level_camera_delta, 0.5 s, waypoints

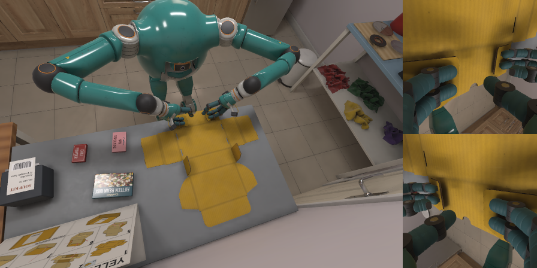R 46 754 419, 66 72 21, -69 69 -21, 37, tips 0 -24 146, 12 30 148, -12 29 148. L 144 755 450, -66 72 -22, -68 -70 -22, 29, tips 0 24 146, 12 -22 146, -12 -22 146. Base. Camera 798, 14 90 41, 99 -15 0

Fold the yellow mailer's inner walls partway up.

R462456488490500533494t500500500i500494499m500494498 L538454512510500468501t500500499i500499500m500499500 B500500500
